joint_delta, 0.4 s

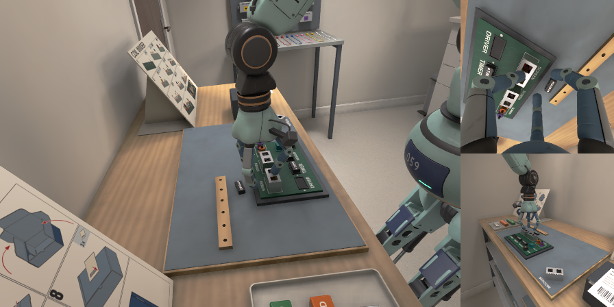R joints -7 31 101 -1 43 8, 480 65 65, -3 0 -100, 100 1 -3, 49, tips 0 -31 144, 29 17 147, -29 17 146. Torso joints 290. Base. Camera 546 551 417, -1 -85 -52, -99 7 -9

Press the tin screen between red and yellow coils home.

R499480511496493504502t500496505i500500500m500500500 B500500500
